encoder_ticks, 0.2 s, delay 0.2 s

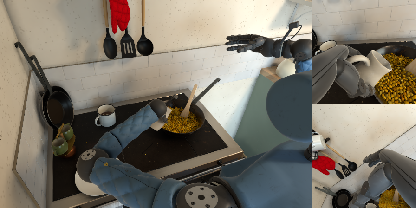R joints 65 40 -18 123 60 -75 109, 514 -152 492, 30 93 -20, 94 -33 -9, 96, tips 17 -13 122, 29 106 124, 6 107 125, -18 107 121. L joints 75 40 -77 105 42 -67 100, 583 115 142, 13 -47 -87, -93 -35 5, 64, tips 16 -7 124, 27 -85 125, 6 -90 124, -16 -86 121. Torso joints 388. Camera -94 414 803, 73 -30 -62, -36 -93 3
2789,2500,1846,3443,2726,1192,3288,96,17,-13,122,29,106,124,6,107,125,-18,107,121,2903,2502,1169,3245,2526,1285,3189,64,16,-7,124,27,-85,125,6,-90,124,-16,-86,121,388

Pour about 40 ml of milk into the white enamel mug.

2792,2500,1845,3443,2726,1191,3289,96,17,-13,122,29,106,124,6,107,125,-18,107,121,2965,2441,1125,3195,2573,1184,3137,49,20,-48,115,25,-63,122,6,-75,122,-16,-81,120,388
